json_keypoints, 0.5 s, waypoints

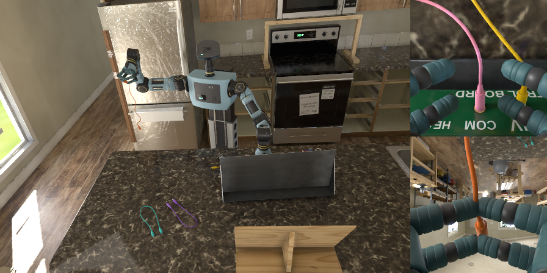R 480 -364 485, 79 22 -58, -26 96 0, 0, tips 19 -4 108, 19 5 108, -19 4 105, -19 -6 105. L 509 514 86, 3 2 -100, -44 90 1, 36, tips 19 26 110, 19 -26 111, -19 -26 110, -19 26 110. Base. Camera 1768 863 1146, -74 -41 -54, -43 90 -8
{"right": {"points": [385.2, -389.8, 554.4, 482.3, -373.6, 485.1, 477.0, -354.3, 485.1], "thumb": [18.6, -4.4, 107.5], "index": [18.6, 5.4, 107.8], "middle": [-18.6, 3.9, 104.8], "ring": [-18.6, -5.7, 104.7]}, "left": {"points": [506.0, 511.2, 205.5, 496.9, 538.6, 85.7, 521.2, 488.5, 85.4], "thumb": [18.6, 25.6, 110.4], "index": [18.6, -26.3, 110.6], "middle": [-18.6, -25.6, 109.9], "ring": [-18.6, 25.7, 110.0]}, "base": [0.0, 0.0, 0.000]}

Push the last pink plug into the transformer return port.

{"right": {"points": [384.5, -389.8, 554.7, 481.6, -373.9, 485.4, 476.2, -354.1, 485.4], "thumb": [18.5, 7.6, 97.0], "index": [18.6, -13.3, 90.1], "middle": [-18.6, -9.2, 92.7], "ring": [-18.6, 8.0, 92.6]}, "left": {"points": [422.2, 424.8, 209.8, 395.9, 436.4, 89.9, 446.9, 413.5, 89.6], "thumb": [18.6, 25.0, 110.1], "index": [18.6, -27.2, 110.3], "middle": [-18.6, -26.7, 110.2], "ring": [-18.6, 26.8, 110.3]}}
